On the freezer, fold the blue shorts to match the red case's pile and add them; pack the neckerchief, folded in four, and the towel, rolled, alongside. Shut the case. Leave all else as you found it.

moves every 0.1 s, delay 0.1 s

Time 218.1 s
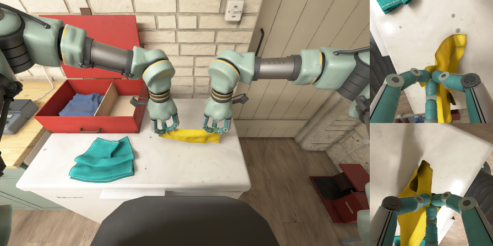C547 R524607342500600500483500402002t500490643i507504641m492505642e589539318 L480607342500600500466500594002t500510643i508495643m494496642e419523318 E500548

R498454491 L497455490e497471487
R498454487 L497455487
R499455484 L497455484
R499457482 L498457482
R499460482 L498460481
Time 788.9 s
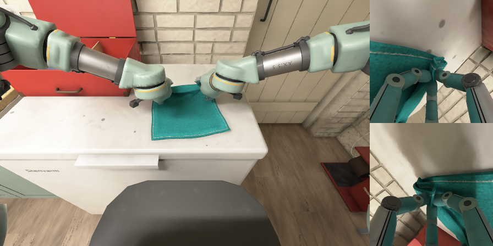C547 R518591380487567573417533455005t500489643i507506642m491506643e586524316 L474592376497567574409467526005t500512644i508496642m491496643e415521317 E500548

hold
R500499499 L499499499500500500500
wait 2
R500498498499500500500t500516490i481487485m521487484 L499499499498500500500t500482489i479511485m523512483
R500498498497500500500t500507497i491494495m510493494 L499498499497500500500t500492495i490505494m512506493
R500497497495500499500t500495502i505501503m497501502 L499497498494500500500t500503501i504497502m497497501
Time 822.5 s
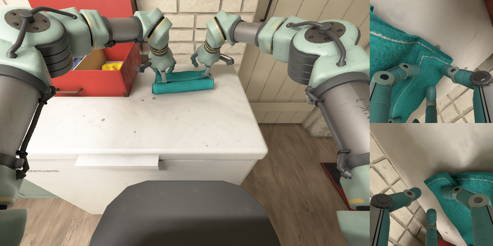C547 R517590417488583554421525444038t500473647i524514647m477513646e561532324 L474590402496590544407481531039t500527647i524486647m477486647e432527322 E500548

hold
R500499497 L500499498
R501499496499500500500i500501500 L500499496499500500500i499500500
R501500494498500500500 L500500494498500500500
R501500492496500500500 L501500492496500499500
R501500490495500499500 L501500490495500499500
R501499489494500499500 L501499489494500499500
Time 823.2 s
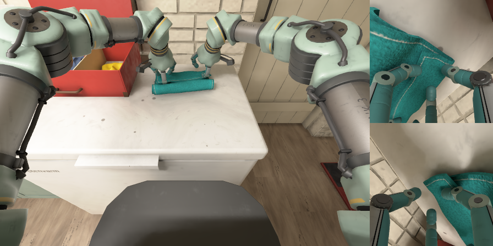C547 R517590415488584552421524443038t500473647i523514646m477513646e561532324 L475591401497591541407482532037t500527647i523487646m477486647e432527322 E500548

R501499488494500499500i501500501 L501499488494500499500i501499500
R501498488494500499500 L501498489494500499500
R501497488495500499500 L501497489494500499500
R502495489496500499500 L500495490495500499500
R502495490 L500494491496500499500i502499501
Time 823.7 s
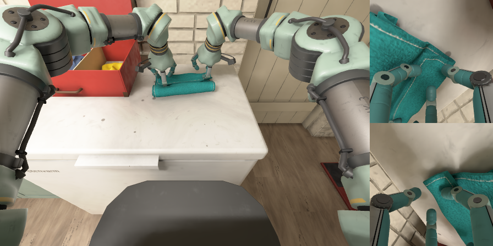C547 R517590411489589545422520441038t500473647i523513647m477513646e560531324 L475591397498594533407487533038t500527647i523487646m477486647e432527322 E500548

R501494492498500500500 L500494493497500500500i501500501
L500495494498500500500
R500496496 L500496496
hold
hold
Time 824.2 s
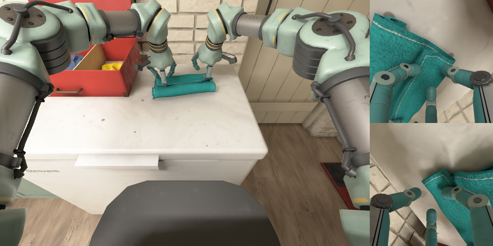C547 R518589409489590543422519441038t500473647i524514647m477513646e561529323 L475589394499595530406488533038t500527647i524486647m477486647e432526322 E500548

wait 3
R500499500 L500500500501500500500
R500500501502500500500 L500500502502500500500
R499501503503500500500 L499501505503500500500
R499501505504500500500 L499501507504500501500
R499500507505500501500 L499500508505500501500
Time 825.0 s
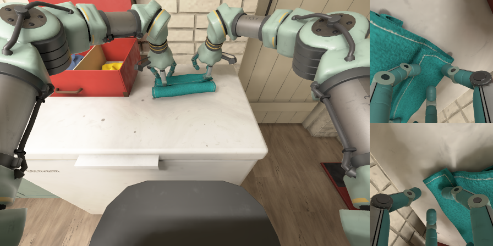C547 R517589410489589545422520441038t500473647i524514647m477513646e561529323 L475590396498595532406487533038t500527647i524486647m477486647e432526322 E500548

R499499508506500501500m499500500 L500499509506500501500m499500500
R499499509506500501500 L499498510507500501500
R499498509506500501500 L499498510507500501500
R499498510506500501500 L499498510507500501500
R499498510506500501500 L499498510507500501500
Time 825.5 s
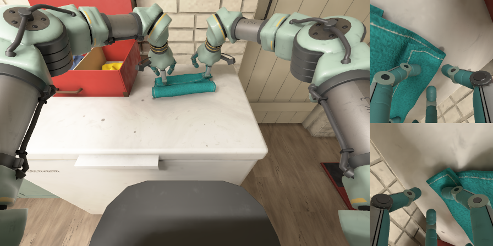C547 R517589414488585551421523443039t500473647i524514647m476513647e561531324 L475590401497592540407483532039t500527647i524486647m476486647e432527322 E500548

R499498510506501501500 L500498510507500501500
R499498509505501501500 L500498510507500501500
R499497510505500501500 L500497511507500501500
R499497510506500501500t500499500m499501500 L500497511507500501500t500501500
R499498510506500501500 L500497511506500501500
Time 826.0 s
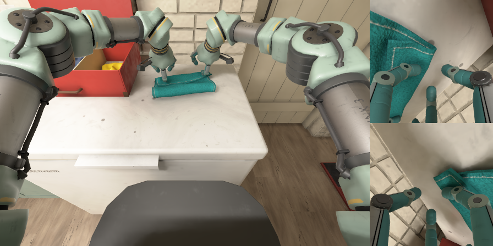C547 R516589419487581557421526445039t500473647i524514647m476513647e560533324 L475589406496587548407479530039t500527647i524486647m476486647e433528322 E500548

R499498510505500501500 L500498510506500501500
R499498510504500500500 L500497510506500501500i501499499
R499498510504500500500t500499500i501501500 L499497509506500501500m499499499
R499498509504500500500 L499497509506499501500t500501500
R500498508504500501500 L499498508506500501500
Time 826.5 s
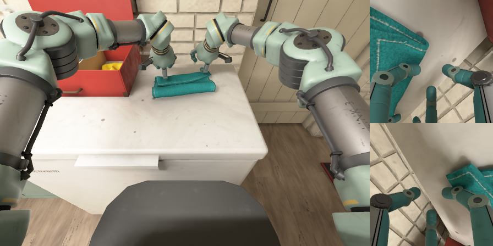C547 R516588424486577563421529447041t500472647i524514647m475514647e558535325 L474589411494583555407475528040t500528647i525486646m476486647e434529323 E500548

R500498507 L500498507
R500498505503500501500 L500498505504500500500
R499498502
hold
hold
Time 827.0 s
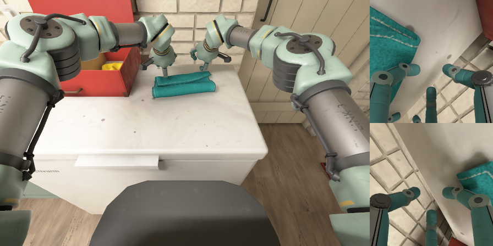C547 R516588428486574565420531448041t500471647i525515647m475514647e555538325 L474588414494580560407473526042t500529647i525486646m475486646e435530323 E500548

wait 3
R500499496
hold
R500498496
hold
L500498498
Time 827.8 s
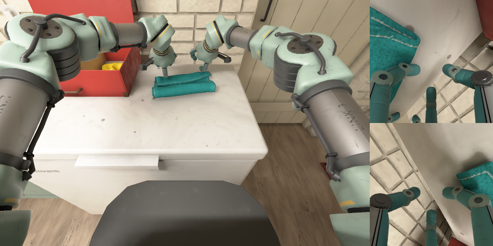C547 R516588428486574566420531448041t500471647i525515647m475514647e556538325 L474588414494580560407473526042t500529647i525486646m475486646e435530323 E500548

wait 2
R500492496i501500500m499500500 L500493497m499500500
R500486495t500499500m499501500 L500487496i501500500
R500479493501500500500 L500480494501500500500
R500476490m499501500 L500477492t500501499i501499500m499499500
R501479487498500499500 L500479490499500500500
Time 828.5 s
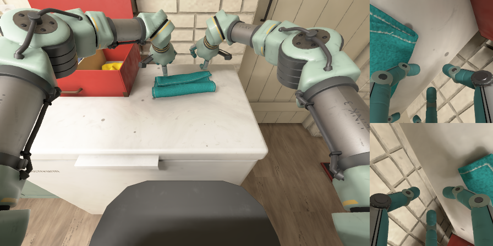C547 R515584427486574566420531448043t500470647i525515647m474515647e557535325 L474584413494579560407473526043t500529647i526486646m474486646e434528322 E500548

R501484484493500499500t500499500i501501500 L500484487495500500500t500502500i501499500
R501491479489500498500 L501489483492500499500
R500493476488500498500m499500500 L502492479490500498500m499500500
R500494472487500498500 L502493476489500498500
R501494469487500498500t500499500i501500500 L502493473488500498500i501500500
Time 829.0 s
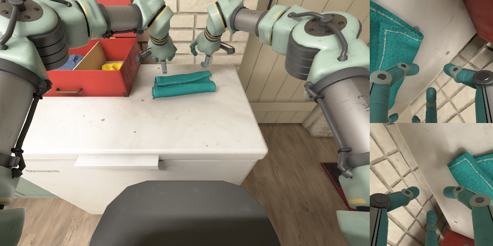C547 R516579420487581557421527445045t500469647i526515647m474515647e558529323 L475579407495584554407476528046t500531647i526485646m474485646e433523321 E500548

R502494467487500498500 L502494472488501499500m499499500
R502496467487500498500m499501500 L502496472488501498500t500501500
R501497468487500498500 L501496473488500498500
R501498469486500498500 L500497474488500498500
R500497471487499498500 L500498476488500498500
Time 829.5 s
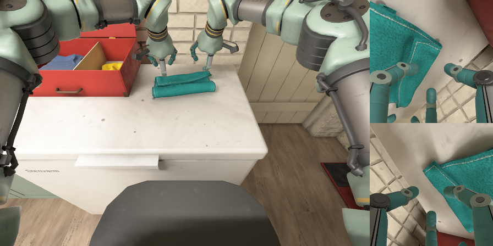C547 R516578407490590542421518441047t500469647i527515647m472516647e560523322 L476578396497592539407484532047t500532647i527484646m472484646e431519320 E500548

R500498473487499498500t500499500i501501500 L500499478488500498500i501499500
R500499475487499498500 L500499479489500498500
R500500477487500498500 L500500480489500499500
R500500477487500498500 L500501481489501499500
R500501478487500497500i501500499m499500500 L500502481488500498500t500501500m499500500
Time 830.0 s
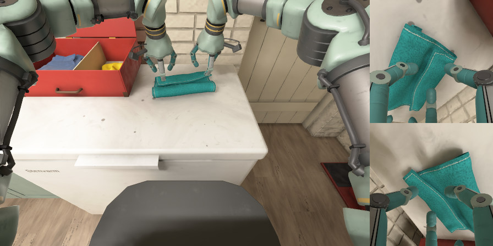C547 R517578396492597524422509438048t500468647i528516647m472516647e559521321 L476578387500597523406492534048t500532647i528484647m472484646e430518319 E500548

R500502479487500497500 L500502482489500498500
R500503482488500498500 L500502484489500498500
R500503484490500499500 L500502487491501499500
R500502487492500499500 L500502489493500499500
hold
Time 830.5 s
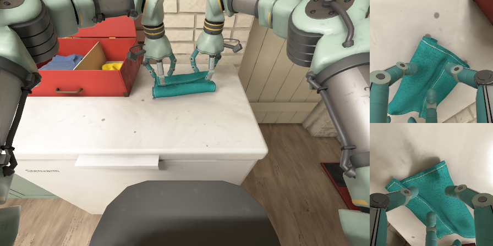C547 R517580389495600508423501437049t500468647i529516646m471516647e554521321 L476580381502600508406499535049t500533647i528484647m472484646e431519319 E500548

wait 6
R501499498
hold
hold
R504499497 L502498497500501500500 B501500501
R508499494500501500500 L506499496 B503500505
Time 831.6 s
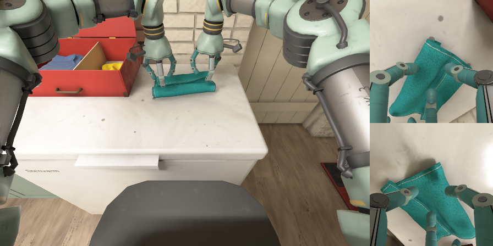C547 R517580388496600505423500437049t500468647i529516646m471516647e552522322 L476580379503600506406500535049t500533647i528484647m472484646e431519319 E500548

R513499490500502500500 L512499493500503500500 B506500510
R518500486500504500500 L517499492500503500500 B509500515
R522500483500504500500 L521499490500504500500 B510500518
R524499481500505500500 L523499488500504500500 B511499519
R524498480500504500500 L523499487500505500500 B510499517
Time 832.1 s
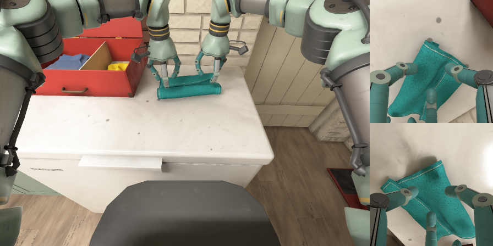C547 R522580384496600505421500439049t500468647i529516646m471516647e561519320 L481580377503600506408500538049t500533647i528484647m472484646e433519320 E500548

R521497482500504500500 L520498488500504500500 B509500514
R516499486 L515498490500503500500 B506500510
R508498491500502500500 L508498493 B503500505
hold
hold
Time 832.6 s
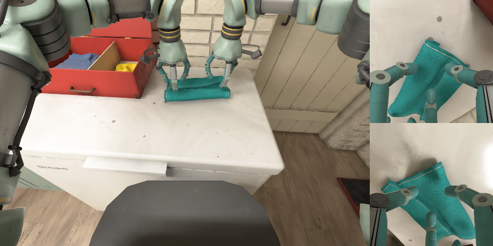C548 R530580378496600505418500443049t500468647i529516646m471516647e572516317 L488580373503600505410500543049t500533647i528484647m472484646e437518319 E500548

hold
hold
hold
hold
hold
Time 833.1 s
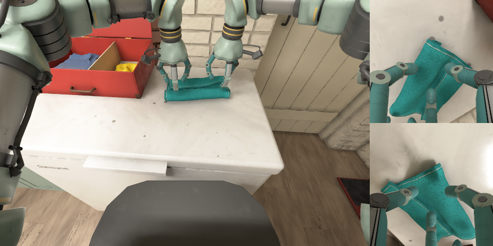C547 R530580378496600505417500444049t500468647i529516646m471516647e573516317 L489580373503600505410500543049t500533647i528484647m472484646e437518320 E500548

R500500500498500500500 L500500500498500500500
R500502502496500499500 L500503502496500500500t500499500i499500500m501500500
R501506505492500499500 L500506505492500500500t500495499i495503499m505503499
R501508507490500499500i499500500m501500500 L500509507490500500500t500498500i498501500m502501500
R501511507488500499500 L500511507487500499500t500496499i495503499m505503499
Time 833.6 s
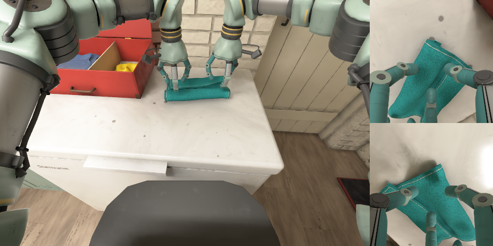C547 R530581380497600499417497444049t500468647i529516646m471516647e570517318 L489581375503600500410503543045t500530646i526485646m474485646e440519321 E500548

R501512506487499498500 L500512507487500499500t500500501i500500501m500500501
R501513505488499498500 L500513505488501499500
R499512503490499499500 L500513503490501500500
R498512500 L500513500t500501500i501500500
R498512498497500500500 L501513498497500500500
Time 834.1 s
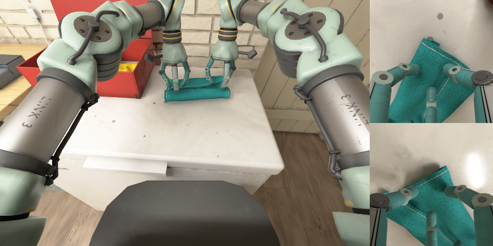C547 R531587382499598482418489444049t500468647i528516646m472516647e552528323 L489587377504598482410511542043t500530647i525485647m474485647e456529323 E500548

R500513497 L500513497
R500513496 L499513497
R500511496 L498511497
R501509496 L498509496
R501506496
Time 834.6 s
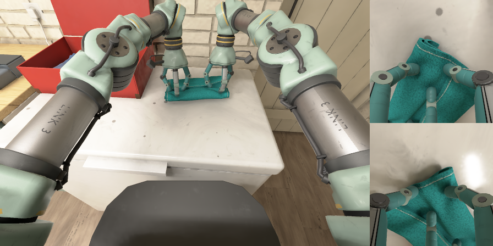C547 R530592383499598481418488445049t500468647i528516646m472516647e547534325 L489592378504598481410512542044t500530647i526485647m474485647e461536323 E500548

hold
hold
L499501497
hold
Lm499500499
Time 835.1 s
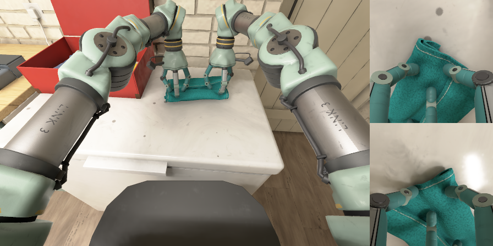C547 R531593383499598480418488445049t500468647i529517646m472516647e548535325 L489593378504598481410512542044t500530647i526485647m474485647e460536323 E500548

Ri499499501
Rt500503499i497498500m503498499 Lt500497500i496502499m504502499
R500500496500500500500t500509497i490494497m511494496 L498501496t500493498i490506497m510506497
R500500495499500500500t500517494i480488491m521488491 L498501495499500499500t500485494i481511491m519511492
R500500494t500524490i471483484m529483484 L498501494498500499500t500478490i473516485m527516485
R500500494499500499500t500522490i473484484m526485484 Lt500479490i475515484m525514484
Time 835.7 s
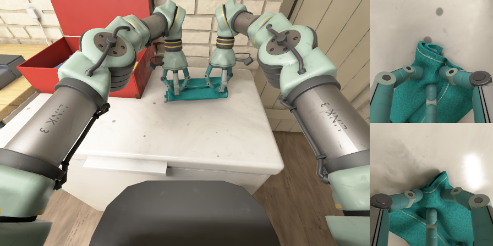C547 R530593382499598480418487445023t500480643i517511643m484509642e548535325 L489593378504598480410512542021t500520643i515491643m485491643e460536323 E500548

R501500494499500499500t500514494i483489490m518490490 L498500494498500500500t500488495i483510490m518510489
R502500494498500499500t500511496i486491493m515492492 Lt500492497i485509492m517509491
R502500494t500509497i488492494m513493494 L497500494t500494498i487508494m515508493
R501500493498500500500t500512495i484489491m517491491 L497500494499500500500t500489495i482511489m520510488
R501499493i485490491m516491491 L497500493498500500500i483510489m520510488
